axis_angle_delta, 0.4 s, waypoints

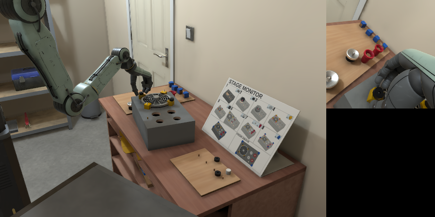R 597 180 163, 0 0 -100, 99 14 0, 36, tips 19 29 148, 31 84 150, 8 84 149, -13 48 80. Base. Camera -69 -1046 747, 49 75 -45, 83 -56 -2

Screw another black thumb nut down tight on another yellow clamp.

position: 0.0 0.0 -0.1; rotation: 0.37 0.01 -0.93 0.1; gripper: 2.7; thumb: 0.1 0.4 0.0; index: 0.0 -0.5 0.0; middle: 0.0 -0.5 0.0; ring: 0.0 0.0 -0.1
base: 0.0 0.0 0.0
